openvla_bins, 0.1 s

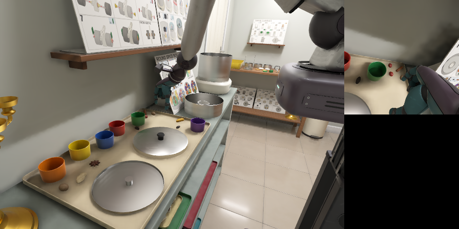R -48 -45 858, -12 93 34, -58 -34 74, 49, tips 15 3 124, 15 90 125, 6 44 74, -10 40 66, -21 39 60. Base. Camera 400, 4 -92 -40

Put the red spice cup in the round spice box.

112 133 118 127 135 133 129 128 128 128 128 128 128 128 128 128 128 128 128 128 128 128 128 128 128
